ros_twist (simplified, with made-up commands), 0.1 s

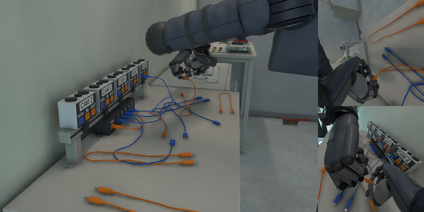R 537 -183 87, -32 14 -94, 26 96 5, 1, tips 18 35 105, 19 57 108, 6 45 65, -10 42 58, -21 41 53. L 505 -174 117, 71 -2 -71, 27 93 24, 12, tips 17 -28 106, 17 -66 108, 6 -43 74, -10 -40 66, -21 -39 59. Base. Camera -99 980 397, 52 -79 -31, -83 -55 1

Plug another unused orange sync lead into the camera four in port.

right_twist: {linear: {x: 0.000, y: 0.000, z: 0.000}, angular: {x: 0.00, y: 0.00, z: 0.00}}
right_gripper: {position: 0.000}
right_thumb: {thumb_x: 0.000, thumb_y: 0.000, thumb_z: 0.000}
right_index: {index_x: 0.000, index_y: 0.000, index_z: 0.000}
right_middle: {middle_x: 0.000, middle_y: 0.000, middle_z: 0.000}
right_ring: {ring_x: 0.000, ring_y: 0.000, ring_z: 0.000}
right_little: {little_x: 0.000, little_y: 0.000, little_z: 0.000}
left_twist: {linear: {x: 0.033, y: -0.007, z: -0.055}, angular: {x: -0.01, y: -0.06, z: -0.18}}
left_gripper: {position: 0.012}
left_thumb: {thumb_x: 0.000, thumb_y: 0.000, thumb_z: 0.000}
left_index: {index_x: 0.000, index_y: 0.000, index_z: 0.000}
left_middle: {middle_x: 0.000, middle_y: 0.000, middle_z: 0.000}
left_ring: {ring_x: 0.000, ring_y: 0.000, ring_z: 0.000}
left_little: {little_x: 0.000, little_y: 0.000, little_z: 0.000}
cmd_vel: {linear: {x: 0.000, y: 0.000}, angular: {z: 0.00}}
